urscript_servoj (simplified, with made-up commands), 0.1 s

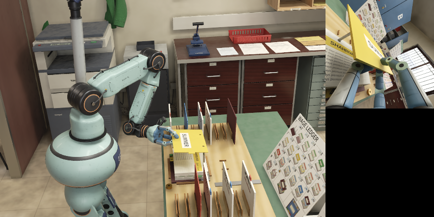R joints -37 69 138 77 -102 84, 376 3 158, 82 -58 3, -49 -67 56, 0, tips 0 -7 146, 8 5 146, -5 2 145. Torso joints 321. Base. Camera 309 -1528 1058, 1 90 -44, 100 -4 -5
servoj([-0.6534, 1.1991, 2.4045, 1.3395, -1.7803, 1.4665])
rq_move(255)
set_thumb([0.000, -0.007, 0.146])
set_index([0.008, 0.005, 0.146])
set_middle([-0.005, 0.002, 0.145])
set_torso([0.321])
set_base([0.000, 0.000, 0.0000])

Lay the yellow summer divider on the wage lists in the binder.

servoj([-0.6515, 1.2242, 2.3666, 1.3475, -1.7624, 1.4788])
rq_move(211)
set_thumb([0.000, 0.014, 0.132])
set_index([-0.020, -0.011, 0.124])
set_middle([0.021, -0.012, 0.124])
set_base([0.000, 0.000, -0.0001])
